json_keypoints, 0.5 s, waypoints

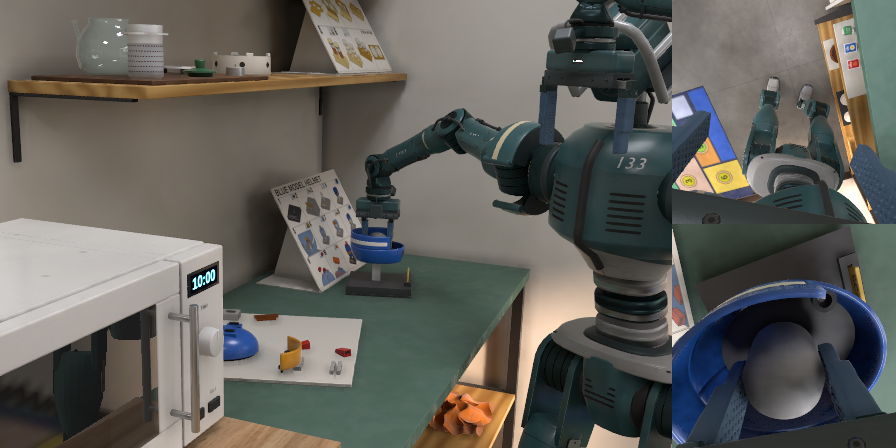R -63 -787 123, 1 1 -100, -65 76 1, 53. L 333 118 508, 0 0 -100, 0 -100 0, 110. Base. Camera 1262 796 619, -59 -78 -21, -80 60 2
{"right": {"points": [-63.8, -788.3, 243.4, -39.2, -814.4, 123.2, -86.9, -759.2, 123.6]}, "left": {"points": [332.7, 117.8, 628.0, 332.7, 52.6, 508.1, 332.6, 182.6, 507.9]}, "base": [0.0, 0.0, 0.000]}

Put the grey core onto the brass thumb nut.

{"right": {"points": [-63.5, -788.5, 234.0, -42.1, -811.0, 113.8, -83.4, -763.2, 114.1]}, "left": {"points": [332.6, 117.8, 628.0, 332.7, 52.7, 508.1, 332.6, 182.7, 507.9]}}
